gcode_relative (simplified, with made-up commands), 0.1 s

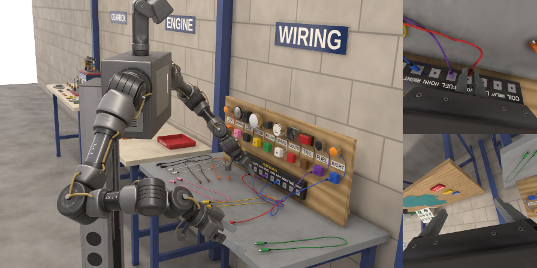R 448 -474 233, 80 22 -57, -27 96 0, 110. L 476 513 70, 52 37 -77, -58 82 0, 12. Base. Camera 479 -1631 865, -12 96 -27, 99 13 3

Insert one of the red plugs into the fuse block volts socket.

T2 G91 G1 X3.7 Y1.1 Z-1.2 A0.0 B0.0 C0.0 S0.0
